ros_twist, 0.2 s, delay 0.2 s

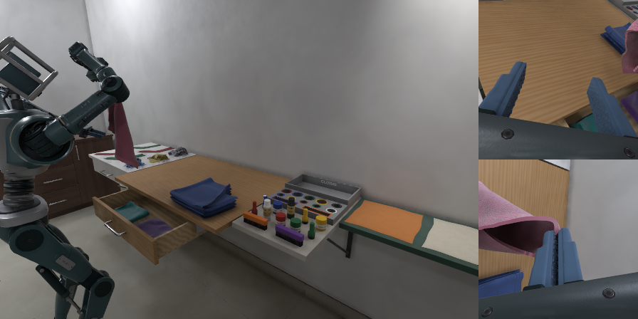R 419 37 1418, 69 33 -64, 58 27 77, 3. L 419 289 1120, 76 -54 -36, -58 -81 0, 66. Base. Camera -138 -1341 1403, 71 64 -29, 67 -74 -1

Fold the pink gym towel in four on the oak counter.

right_twist: {linear: {x: 0.000, y: 0.000, z: 0.000}, angular: {x: 0.00, y: 0.00, z: 0.00}}
right_gripper: {position: 0.004}
left_twist: {linear: {x: 0.000, y: 0.000, z: 0.000}, angular: {x: 0.00, y: 0.00, z: 0.00}}
left_gripper: {position: 0.066}
cmd_vel: {linear: {x: 0.026, y: 0.147}, angular: {z: 0.00}}
